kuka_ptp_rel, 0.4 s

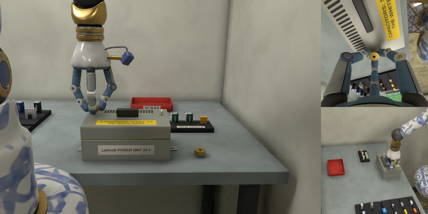R joints -25 11 -22 124 5 46 -145, 410 32 103, 0 0 -100, -82 57 0, 19, tips 0 -18 147, 14 9 146, -15 9 147. Torso joints 468. Base. Camera -151 -278 274, 93 25 -26, 26 -97 2

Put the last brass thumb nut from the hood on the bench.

PTP_REL {A1 -0.33, A2 -1.26, A3 -0.14, A4 -0.36, A5 -0.84, A6 1.37, A7 1.21}
GRIP(3.6)
